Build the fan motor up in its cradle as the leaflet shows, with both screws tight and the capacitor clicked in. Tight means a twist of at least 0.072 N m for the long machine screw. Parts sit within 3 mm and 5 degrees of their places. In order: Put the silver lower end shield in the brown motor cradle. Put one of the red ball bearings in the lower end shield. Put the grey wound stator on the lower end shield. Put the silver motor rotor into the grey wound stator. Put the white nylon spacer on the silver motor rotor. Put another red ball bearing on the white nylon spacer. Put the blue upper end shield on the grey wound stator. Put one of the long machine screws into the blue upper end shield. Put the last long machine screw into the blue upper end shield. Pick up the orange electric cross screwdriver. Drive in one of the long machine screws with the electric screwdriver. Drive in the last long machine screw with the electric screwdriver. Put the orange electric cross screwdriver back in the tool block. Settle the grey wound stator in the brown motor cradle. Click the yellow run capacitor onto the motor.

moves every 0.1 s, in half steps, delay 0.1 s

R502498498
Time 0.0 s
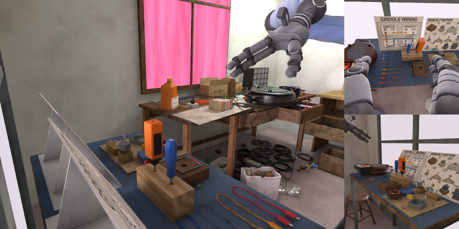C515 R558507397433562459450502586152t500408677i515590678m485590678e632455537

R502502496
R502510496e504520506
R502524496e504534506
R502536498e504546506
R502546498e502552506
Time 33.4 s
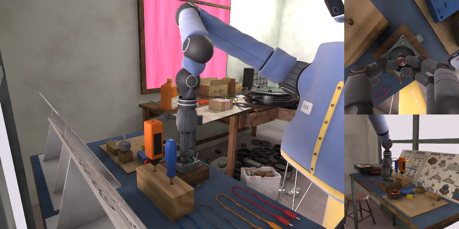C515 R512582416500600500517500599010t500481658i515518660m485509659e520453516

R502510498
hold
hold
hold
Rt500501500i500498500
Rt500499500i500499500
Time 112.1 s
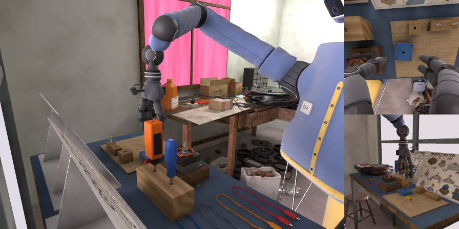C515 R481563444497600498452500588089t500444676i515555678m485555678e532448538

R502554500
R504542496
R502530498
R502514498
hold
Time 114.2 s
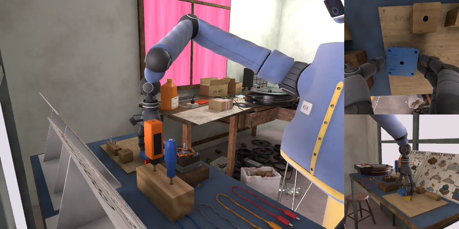C515 R480590445500600500451500587087t500445676i515555678m485554678e522461536

Rt500505499i500495500m500495500
Rt500505498i500495500m500495499
Rt500505497i500495498m500495498
Rt500506500i500497500m500497500
Rt500515499i500491499m500491500
Rt500523497i500485499m500485499
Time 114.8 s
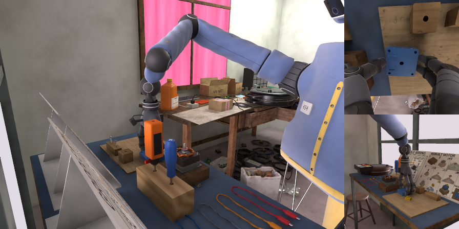C515 R480590445500600500451500587075t500451674i515548677m485548677e522462536

Rt500524496i500481498m500481498
Rt500523494m500480497
Ri500481497
hold
hold
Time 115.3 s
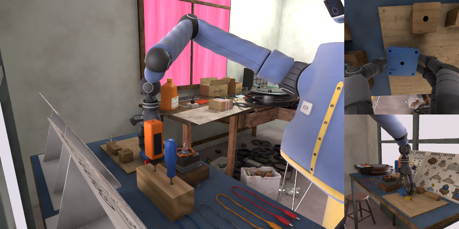C515 R480590445500600500451500587072t500454675i515548678m485548678e522462536

R502476498e506488500
R502450498e516474503
R502424498e524462505
R504404498500502500500e528456505
R504394496500504500500e532450501
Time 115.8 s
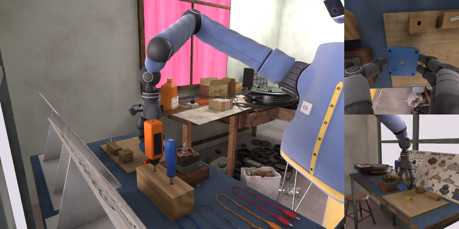C515 R480578445500600500451500587072t500454675i515548678m485548678e526456536

R508396490500510498500
R525414475500532498500
R540438462502552500500
R546462454502562500500e507472472
R548478452500566498500e511466469
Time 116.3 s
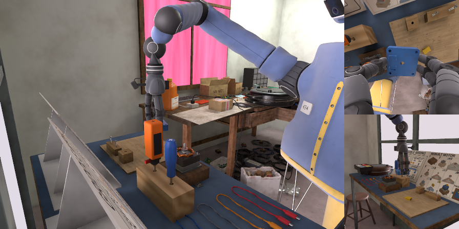C515 R486556439499600500478500598072t500454675i515548678m485548678e533445535

R550488454500566498500e503482476
R550492454498564500500e491502484
R550496454498564500500e485510483
R550498454500566500500e483510479
R550502454500566498500e481512477
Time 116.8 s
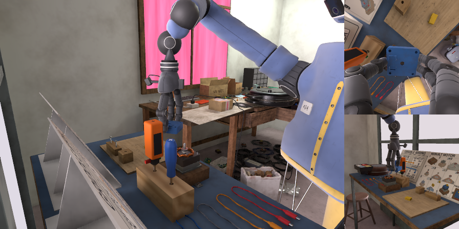C515 R497554428500600500533500594072t500454675i515548678m485548678e533440528

R548504454498564498500e481514477
R542508460498556500500
R534510468500544500500
R521516481500526498500
R512520491500512498500
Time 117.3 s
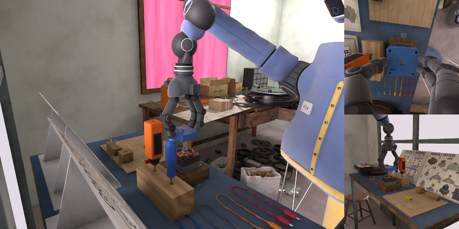C515 R509556417500600500579500561072t500454675i515548678m485548678e528443521

R506514498
R502502498
hold
hold
hold
R500506498500498500500
